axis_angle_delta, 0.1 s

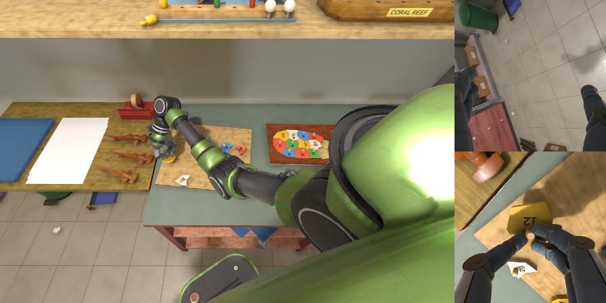R 638 -74 82, 1 0 -100, 34 -94 0, 4, tips 0 -12 145, 12 11 148, -12 7 146. L 189 526 2, 59 14 -80, -72 -36 -60, 126, tips 0 75 145, 12 -74 147, -12 -74 147. Base. Head -32 56. Camera 94 -36 819, 47 -30 -83, -53 -85 0

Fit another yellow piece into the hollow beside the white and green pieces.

right position: -2.6 -5.1 1.8; rotation: 0.23 -0.90 0.38 7.4; gripper: 0.0; thumb: 0.0 0.2 -0.1; index: 0.0 -0.4 -0.1; middle: 0.0 0.0 0.0
left position: 0.0 0.0 0.0
base: 0.0 0.0 0.0
